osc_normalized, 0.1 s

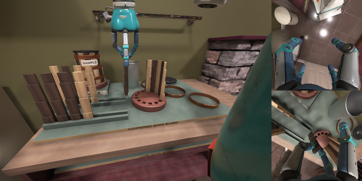R 413 -302 226, 18 -17 -97, -67 -74 1, 2, tips 0 -8 122, 78 0 121, 0 7 122, -75 0 121. L 313 359 281, 1 -1 -100, -89 -46 0, 102, tips 0 58 123, 58 0 123, 0 -58 123, -58 0 123. Base. Head -46 26. Camera 140 -66 255, 62 -65 -43, -72 -69 0

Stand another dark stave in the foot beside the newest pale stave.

[0.001, -0.075, -0.001, 0.001, -0.002, -0.262, 1.00, 0.000, 0.000, 0.000, 0.006, 0.000, -0.010, 0.000, 0.000, 0.000, 0.000, 0.000, 0.000, 0.000, 0.000, 0.000, 0.000, 0.000, 0.000, -0.62, 0.000, 0.000, 0.000, 0.000, 0.000, 0.000, 0.000, 0.000, 0.000, 0.000, 0.000, 0.000, 0.000, 0.000, 0.000, 0.000, 0.000]
